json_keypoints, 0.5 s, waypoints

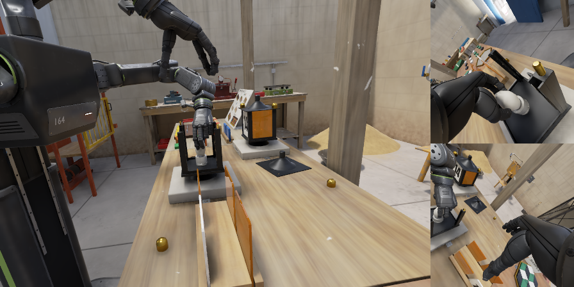R 462 -121 363, 0 0 -100, 90 43 0, 81, tips 13 -10 103, 18 89 104, 3 90 105, -11 90 102, -24 88 86. L 447 106 145, 3 0 -100, 7 100 0, 26, tips 10 -20 104, 21 -60 105, 5 -56 105, -8 -36 47, -18 -35 43. Base. Camera 529 -568 339, -5 96 -28, 100 3 -8
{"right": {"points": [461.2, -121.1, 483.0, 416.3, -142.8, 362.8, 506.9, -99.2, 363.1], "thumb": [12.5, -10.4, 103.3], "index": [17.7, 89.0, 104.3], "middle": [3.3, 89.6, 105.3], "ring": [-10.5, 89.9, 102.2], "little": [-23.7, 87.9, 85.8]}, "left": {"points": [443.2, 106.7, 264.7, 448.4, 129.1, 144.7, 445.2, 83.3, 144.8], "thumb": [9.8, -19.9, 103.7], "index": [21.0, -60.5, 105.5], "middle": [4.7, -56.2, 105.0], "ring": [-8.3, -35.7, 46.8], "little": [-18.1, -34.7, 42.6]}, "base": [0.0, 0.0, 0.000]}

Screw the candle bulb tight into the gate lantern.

{"right": {"points": [461.4, -120.5, 483.0, 416.5, -142.4, 362.9, 507.1, -98.7, 363.1], "thumb": [12.5, -10.3, 103.3]}, "left": {"points": [443.7, 108.4, 265.9, 446.6, 136.4, 145.9, 443.3, 80.7, 145.8], "thumb": [10.0, -14.3, 103.6], "index": [21.0, -66.3, 105.2], "middle": [4.5, -63.6, 105.0], "ring": [-8.4, -34.8, 47.7], "little": [-18.0, -33.7, 43.6]}}
